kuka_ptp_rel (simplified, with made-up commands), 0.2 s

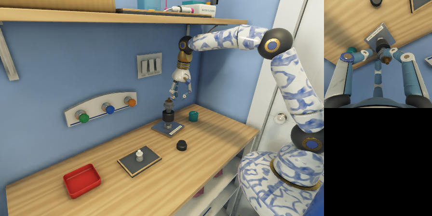R joints -22 27 -1 74 2 73 -21, 559 198 217, 9 6 -99, 75 66 11, 30, tips 0 -23 147, 20 11 147, -20 12 147. Torso joints 502. Camera -77 687 552, 76 -47 -45, -52 -85 2

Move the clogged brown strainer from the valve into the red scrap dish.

PTP_REL {A1 -0.88, A2 3.56, A3 -1.62, A4 -6.59, A5 0.27, A6 2.49, A7 7.67}
GRIP(30.7)
